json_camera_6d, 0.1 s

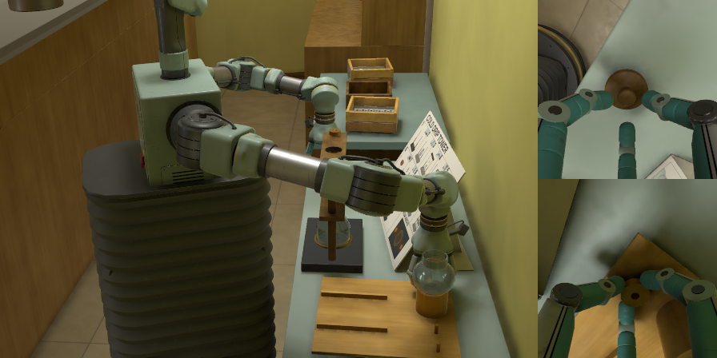R 371 239 1615, 3 91 42, -4 42 -90, 22, tips 0 -12 145, 20 12 146, -19 10 146. L 172 -37 2130, 4 91 42, 52 -38 77, 34, tips 0 25 146, 21 -13 146, -22 -13 147. Base. Camera 933, -4 -91 -42
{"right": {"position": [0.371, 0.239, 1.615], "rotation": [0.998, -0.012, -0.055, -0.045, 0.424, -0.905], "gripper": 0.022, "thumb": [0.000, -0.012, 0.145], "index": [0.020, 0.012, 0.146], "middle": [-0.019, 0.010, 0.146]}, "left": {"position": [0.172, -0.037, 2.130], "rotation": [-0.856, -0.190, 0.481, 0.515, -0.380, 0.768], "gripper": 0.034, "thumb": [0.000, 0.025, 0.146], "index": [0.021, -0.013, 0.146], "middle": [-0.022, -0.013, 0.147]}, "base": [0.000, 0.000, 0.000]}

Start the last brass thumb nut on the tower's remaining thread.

{"right": {"position": [0.364, 0.235, 1.613], "rotation": [0.998, -0.013, -0.055, -0.045, 0.424, -0.905], "gripper": 0.007, "thumb": [0.000, -0.002, 0.140], "index": [0.003, 0.003, 0.138], "middle": [-0.004, 0.002, 0.138]}, "left": {"position": [0.172, -0.037, 2.130], "rotation": [-0.856, -0.189, 0.481, 0.515, -0.379, 0.768], "gripper": 0.034, "thumb": [0.000, 0.025, 0.146], "index": [0.021, -0.013, 0.146], "middle": [-0.022, -0.013, 0.146]}, "base": [0.000, 0.000, 0.000]}
